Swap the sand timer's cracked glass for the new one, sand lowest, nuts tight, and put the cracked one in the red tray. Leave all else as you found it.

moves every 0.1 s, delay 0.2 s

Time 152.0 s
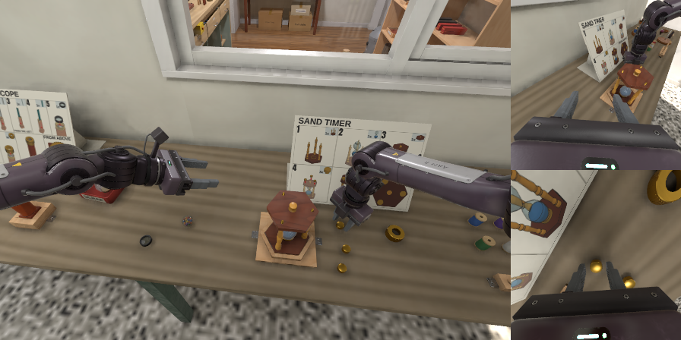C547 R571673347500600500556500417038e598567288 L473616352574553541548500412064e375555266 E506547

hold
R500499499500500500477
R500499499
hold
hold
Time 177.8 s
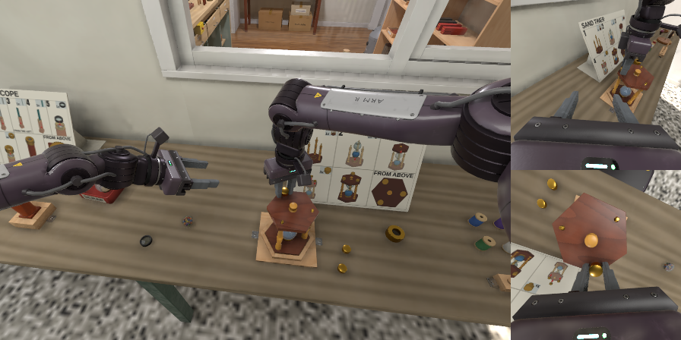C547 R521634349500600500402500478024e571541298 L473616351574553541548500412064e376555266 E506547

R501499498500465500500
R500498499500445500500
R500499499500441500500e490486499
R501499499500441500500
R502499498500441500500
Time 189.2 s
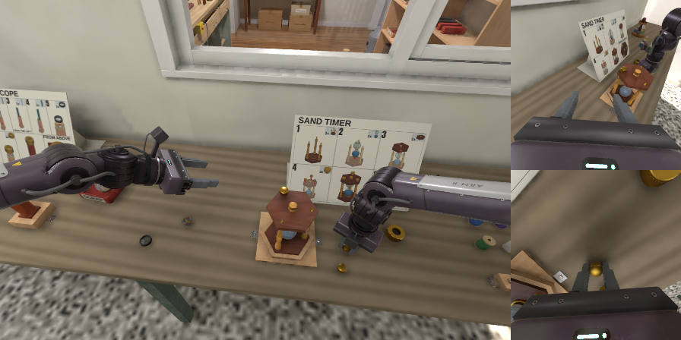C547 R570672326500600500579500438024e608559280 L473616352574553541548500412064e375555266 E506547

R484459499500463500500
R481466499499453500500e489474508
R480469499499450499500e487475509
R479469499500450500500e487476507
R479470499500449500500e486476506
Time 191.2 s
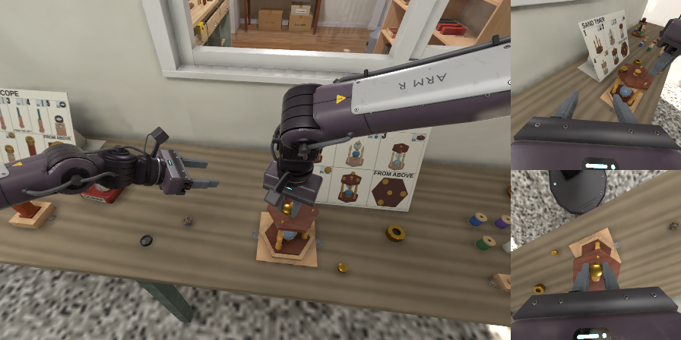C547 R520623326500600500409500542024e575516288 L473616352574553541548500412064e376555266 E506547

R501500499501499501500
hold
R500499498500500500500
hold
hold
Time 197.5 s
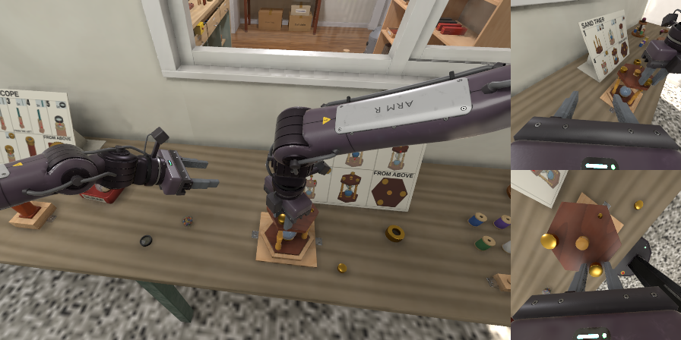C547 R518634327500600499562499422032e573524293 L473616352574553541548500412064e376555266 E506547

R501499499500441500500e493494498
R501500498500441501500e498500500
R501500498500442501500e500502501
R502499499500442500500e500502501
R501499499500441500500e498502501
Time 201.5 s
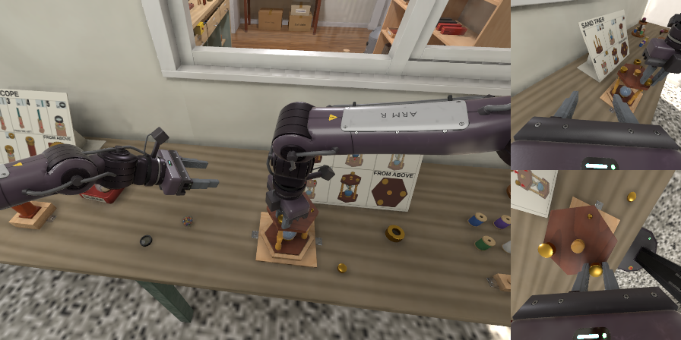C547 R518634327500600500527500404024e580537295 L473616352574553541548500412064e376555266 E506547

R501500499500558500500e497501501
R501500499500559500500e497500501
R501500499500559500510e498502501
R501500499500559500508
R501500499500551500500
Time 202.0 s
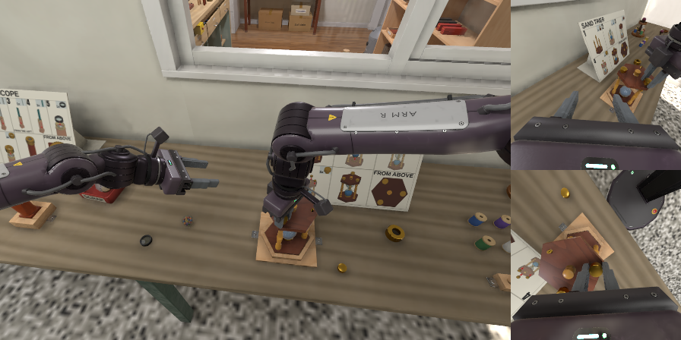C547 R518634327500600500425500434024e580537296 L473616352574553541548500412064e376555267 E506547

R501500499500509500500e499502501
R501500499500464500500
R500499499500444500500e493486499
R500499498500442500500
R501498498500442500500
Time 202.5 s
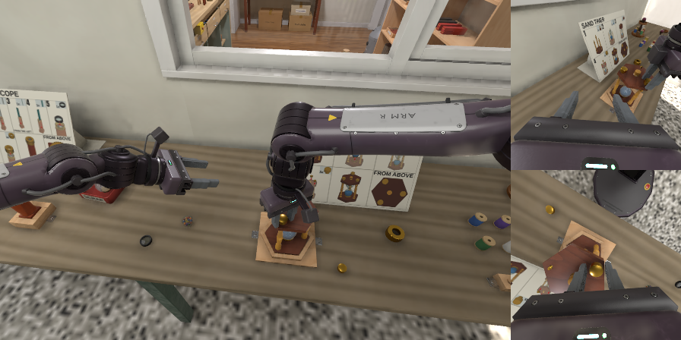C547 R518634327500600500416500446034e581539296 L473616352574553541548500412064e376555266 E506547

R501499499500441500500e491484498
R501499499500441500500
R501499499500441500500
R501500498500441500500e489485497
R501499499500441500500
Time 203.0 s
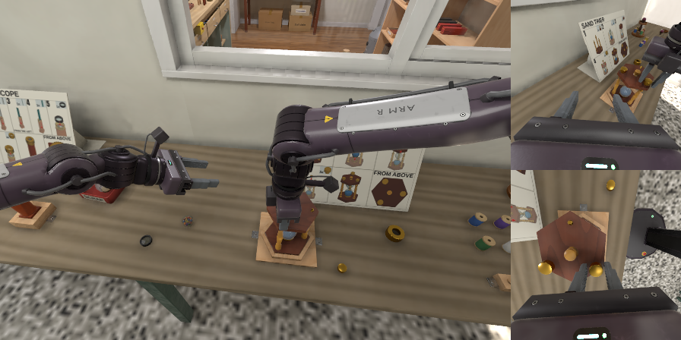C547 R518634327500600500511500401032e577530294 L473616352574553541548500412064e376555266 E506547

R501499499500442500500
R501499499500442500500e487486496
R501499499500441501500
R501499498500441501500e492492498
R501500498500441500500e496498500
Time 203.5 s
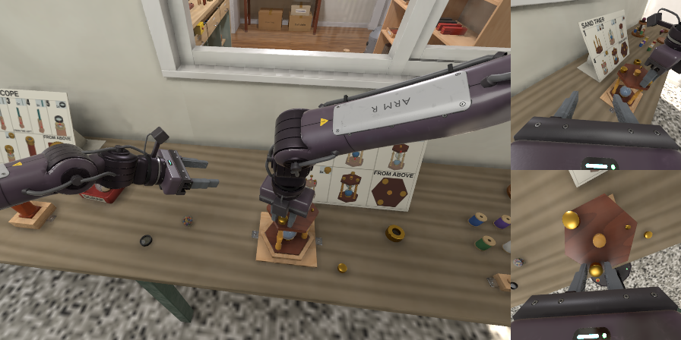C547 R518634327500600500594499467032e571522292 L473616352574553541548500412064e376555266 E506547

R501500499500441500500e496500501
R501499499500442500500e498501501
R501499499500442500500e500502501
R501500498500441500500e499501501
R501499499500441501500e498500500
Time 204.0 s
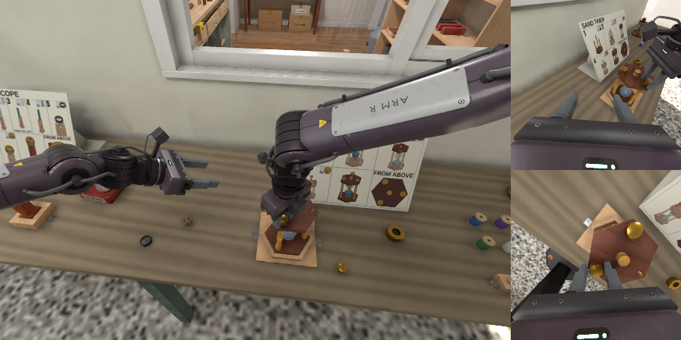C547 R518634327500600500571500571032e569519291 L473616352574553541548500412064e376555266 E506547

R501499499500442501500e499502501
R501500499500442500500e499502501
R501500499500441500500e497501501
R501499499500441500483
R501499499500441500500
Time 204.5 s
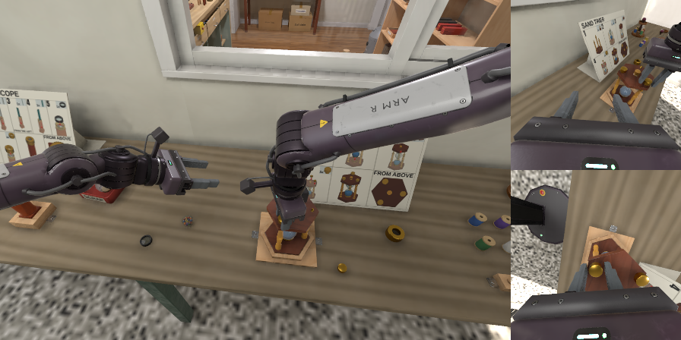C547 R518634327500600500467500594032e569519291 L473616352574553541548500412064e376555266 E506547

R501499498500445500500
R501499498500466500500
hold
hold
R501499498500500500500
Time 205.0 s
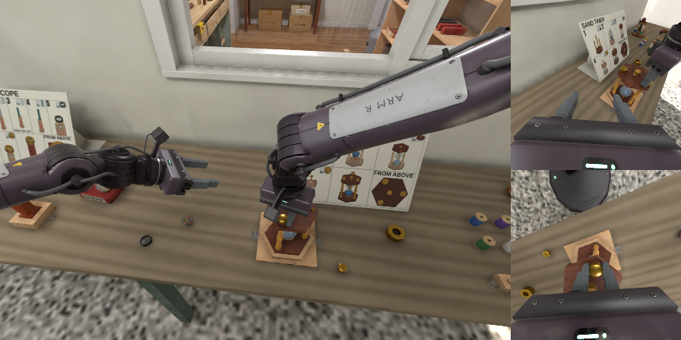C547 R519634327500600500407500536024e564514289 L473616352574553541548500412064e376555266 E506547

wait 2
R501499498500525500500
R500499498500550500500e517519509
R501499499500558500500
R501499499500558501500
R500499498500559501500
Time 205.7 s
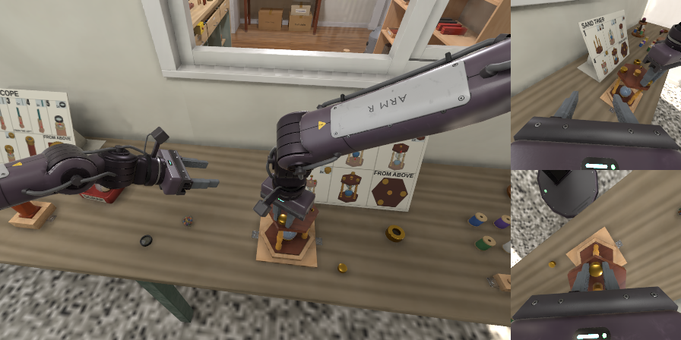C547 R519634326501600500434500575024e570519291 L473616352574553541548500412064e376555266 E506547

R500499499500559500500
R500499499500559500500
R500499499500559500500
R501499499501558500500
R501499499501558500500
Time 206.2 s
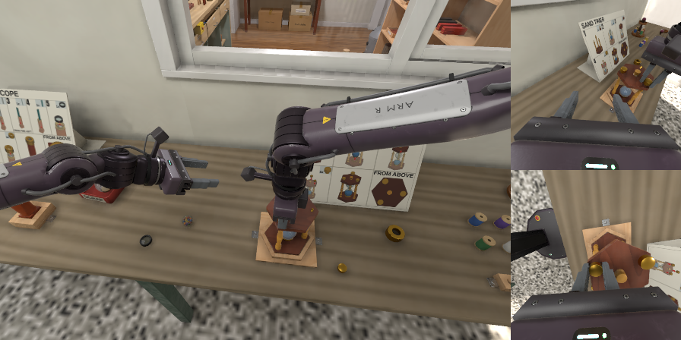C547 R518634326500600499529500596024e575527294 L473616352574553541548500412064e376555266 E506547

R501499499500559500500e504512503
R501499499500559500500
R501499499500559500500e503511502
R501499499500559500500
R501499499500559500500e499508502
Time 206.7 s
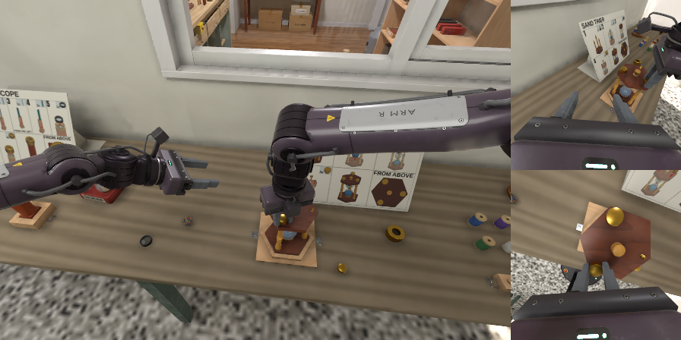C547 R518634327500600499599500516024e579535295 L473616352574553541548500412064e376555266 E506547

R501499499500559500500e496499501
R501499499500559499500e497499501
R501499499500559499500e497499501
R501500498500559500500e497501501
R502499498500558500500e499500500
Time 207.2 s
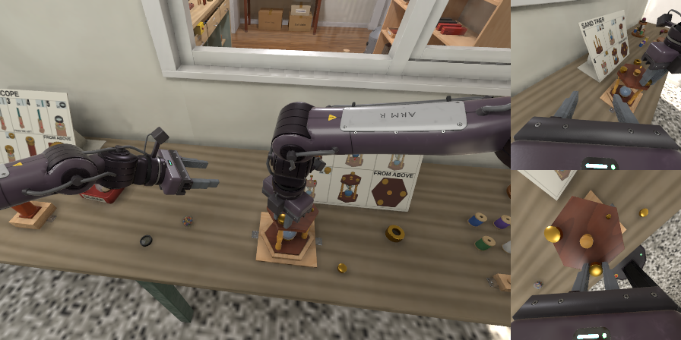C547 R518634327500600499557500418024e580538296 L473616352574553541548500412064e376555266 E506547

R502499499500558500500e496500501
R501499499500559500500e497500501
R501499498500559500500e497500501
R501499498500559500510e498501501
R501499499500559500508
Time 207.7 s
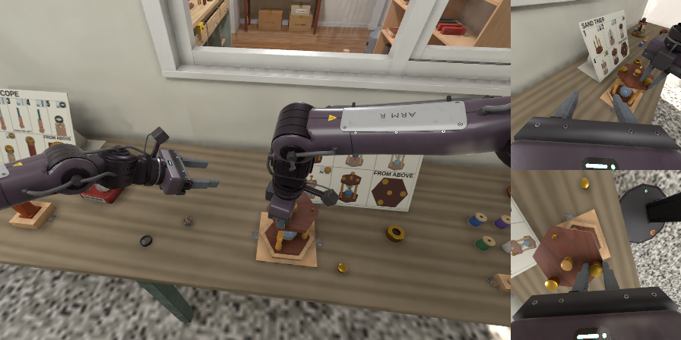C547 R518634327500600500451500413024e580538295 L473616352574553541548500412064e376555266 E506547

R501499498500551500500e500510502
R501499498500509500500
R501499498500464500500
R501499499500445500500e493487499
R501499499500441500500
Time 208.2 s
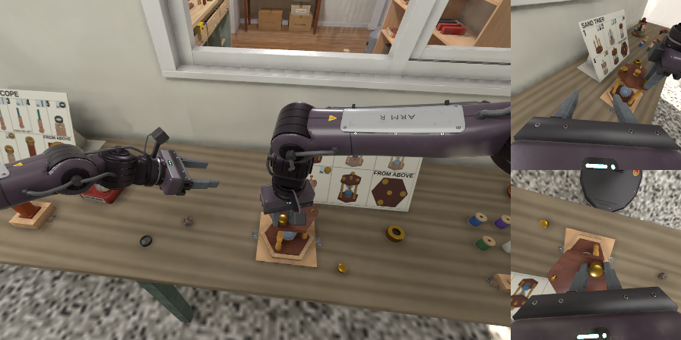C547 R518634326500600500403500475034e581539296 L473616352574553541548500412064e376555266 E506547

R501499499500441500500
R501500498500441500500e490485498
R501500499500441500500
R501499499500442500500
R501499498500442500500e489484497
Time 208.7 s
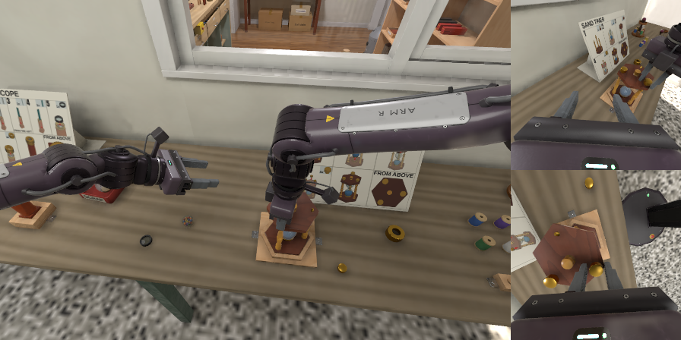C547 R518634326500600500478500402032e578531295 L473616352574553541548500412064e376555266 E506547

R501499498500441500500
R501499499500441500500
R501499499500442501500e487486496
R501499499500442501500
R501499499500441500500e492494498
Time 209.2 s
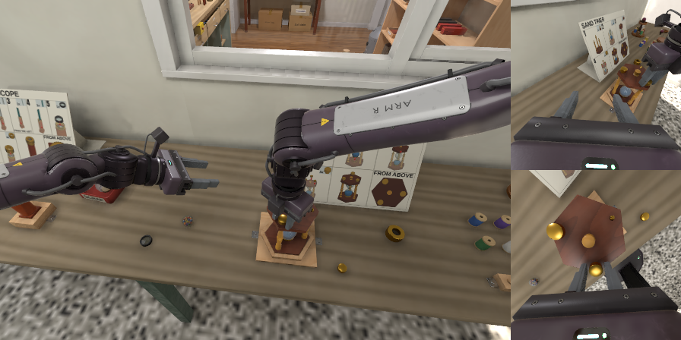C547 R518634326501600500578499438032e572523293 L473616352574553541548500412064e376555266 E506547

R501499499500441500500e498501501
R501500499500442500500e499501501
R501500499500441501500e498500501
R501499498500441501500e500502501
R501499498500442500500e500502501
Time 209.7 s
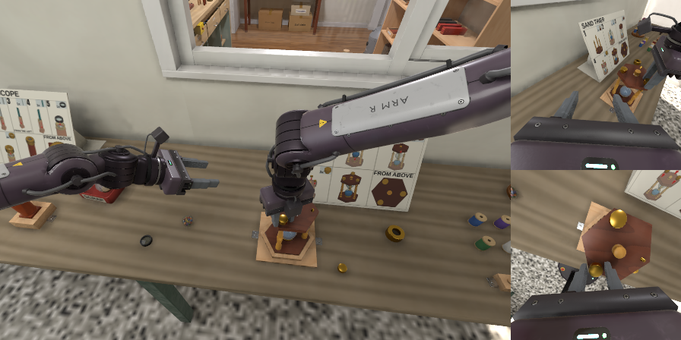C547 R518634327500600500585500553032e569519291 L473616352574553541548500412064e376555267 E506547

R501500498500441500500e497501501
R501499499500441500500e498501501
R501499499500441500500e499502501
R501500499500441500500e498500500
R501500499500442501483e498500500
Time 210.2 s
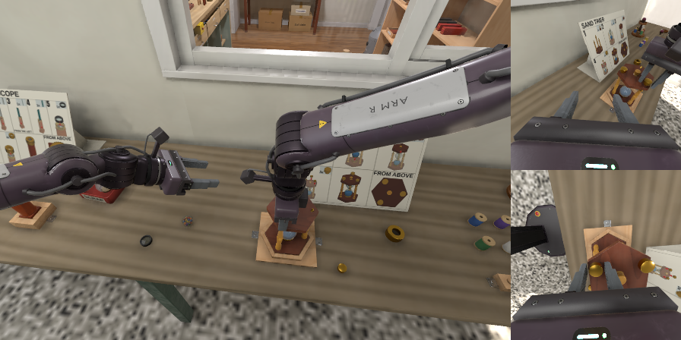C547 R518634327500600500500500600032e569519291 L473616352574553541548500412064e376555266 E506547

R501499499500442500500
R501499499500445500500
R500499499500466500500
R501499498500488500500
hold
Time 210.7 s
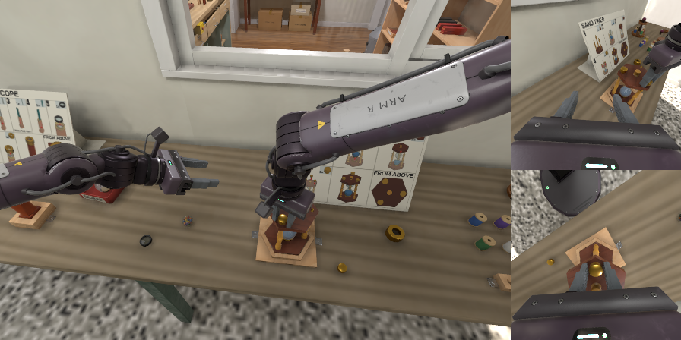C547 R518634327500600500411500546025e566516290 L473616352574553541548500412064e376555266 E506547

hold
hold
hold
R500499498500525500500
R500499498500550500500
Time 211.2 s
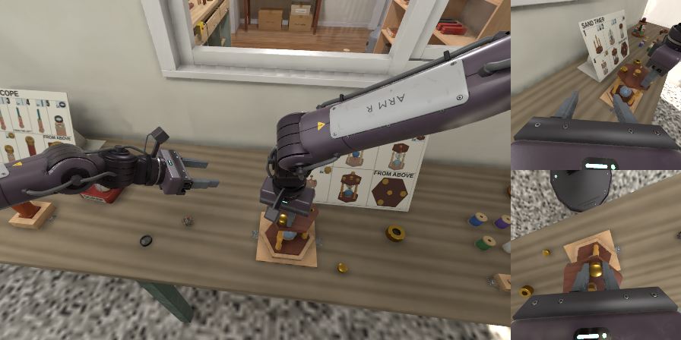C547 R519634327500600500407500536024e565515289 L473616352574553541548500412064e376555266 E506547

R501499499500558501500
R501499499500559501500
R500499499500559500500
R500499499500559500500
R500499499500559500500
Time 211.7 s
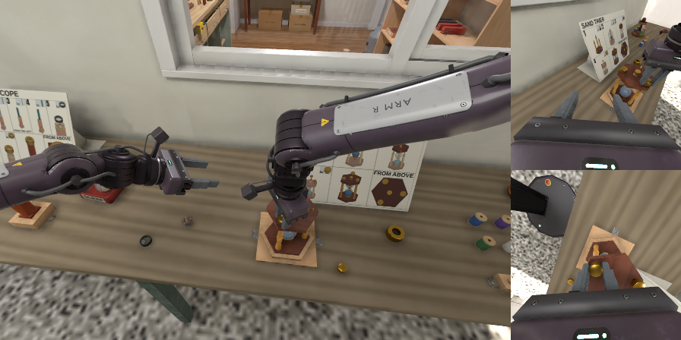C547 R518634326500600500473500596024e571522292 L473616352574553541548500412064e376555266 E506547

R501499499501559500500
R501499499501559500500
R501499499501559500500e506514503
R501499499500558500500
R501499499500558500500
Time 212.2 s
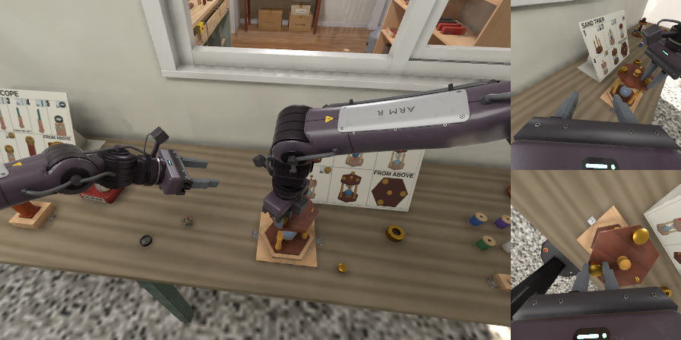C547 R518634326500600500576500566024e577531295 L473616352574553541548500412064e376555266 E506547

R501499499501559500500
R501499499501559500500e498505502
R501499499500559500500e497500501
R501499499500559500500e496499501
R501499499500559500500e498502501
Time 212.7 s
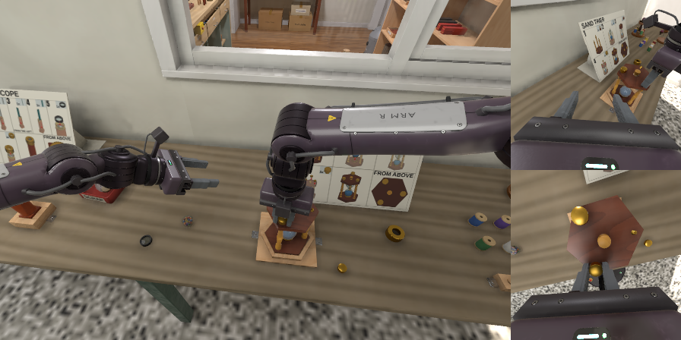C547 R518634327500600500592500461024e580538295 L473616352574553541548500412064e376555266 E506547

R501499499500559500500e497500501
R502499498500559500500e498502501
R502499498500558500500e497501501
R501499499500559500500e498501501
R501499499500559500500e496499501
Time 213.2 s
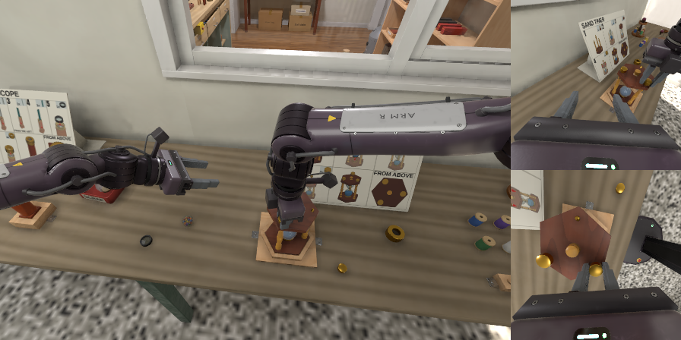C547 R518634327500600500505500400024e580538296 L473616352574553541548500412064e376555266 E506547

R501499499500559500500e497501501
R501499498500559500510e499499500
R501499498500559500508
R501499498500550500500e500509502
R501499499500509500500
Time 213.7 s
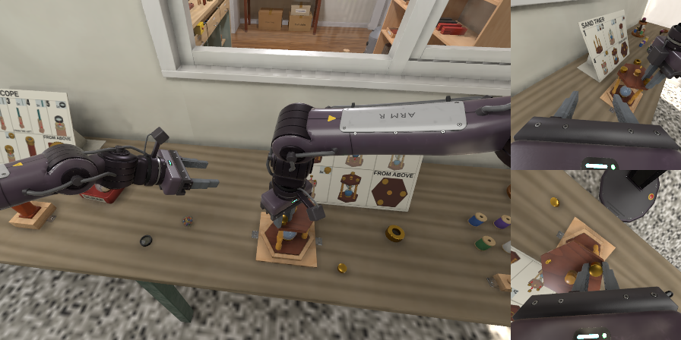C547 R518634327500600500412500452024e580537295 L473616352574553541548500412064e376555266 E506547

R500499498500465500500
R500499498500445500500e493487499
R501499499500441500500
R501500499500441500500e492485498
R501500499500441500500
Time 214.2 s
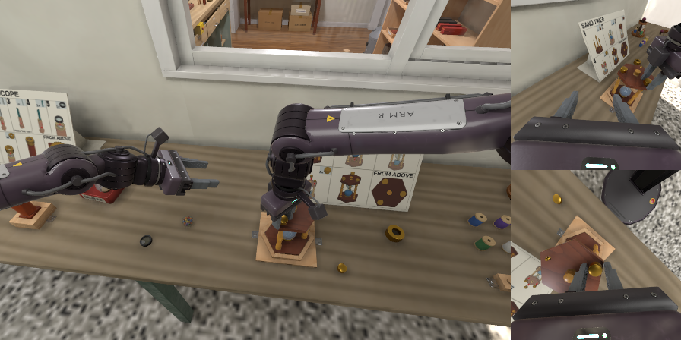C547 R518634327500600500429500429032e580536296 L473616352574553541548500412064e376555266 E506547

R501499499500441500500
R501499498500441500500e490484497
R501499498500442500500
R501499499500442500500e488484496
R501499499500441501500
